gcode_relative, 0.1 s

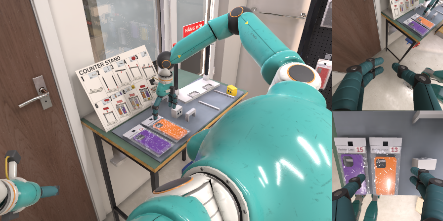R 525 -253 103, 6 3 -100, 6 -100 -3, 100, tips 0 -59 146, 12 58 147, -12 58 147. L 383 334 245, 48 -47 -74, -70 -71 0, 18, tips 0 18 145, 12 -17 147, -12 -16 147. Base. Camera -94 421 713, 56 -62 -55, -76 -65 -3

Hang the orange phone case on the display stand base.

T1 G91 G1 X3.7 Y2.5 Z-3.6 A-0.5 B1.0 C-1.1 S100.8
T2 G91 G1 X0.0 Y0.0 Z0.0 A0.0 B0.0 C0.0 S17.4
